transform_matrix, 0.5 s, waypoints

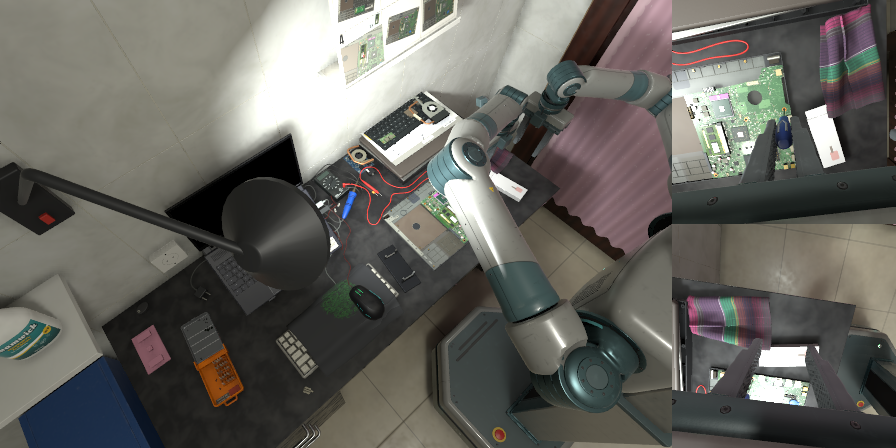R 497 -348 147, 0 0 -100, -100 1 0, 60. L 555 -215 116, 0 0 -100, -6 -100 0, 19. Base. Camera 252 577 1131, 39 -27 -88, -65 -76 -5
right matrix: -0.011 -1.000 -0.002 0.497 -1.000 0.011 -0.001 -0.348 0.001 0.002 -1.000 0.147; gripper: 0.060
left matrix: 0.998 -0.056 0.001 0.555 -0.056 -0.998 0.004 -0.215 0.000 -0.004 -1.000 0.116; gripper: 0.019
base: 0.000 0.000 0.000

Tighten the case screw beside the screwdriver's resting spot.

right matrix: -0.011 -1.000 -0.002 0.497 -1.000 0.011 -0.001 -0.347 0.001 0.002 -1.000 0.147
left matrix: 0.409 0.913 -0.004 0.553 0.913 -0.409 0.005 -0.212 0.003 -0.006 -1.000 0.116; gripper: 0.000
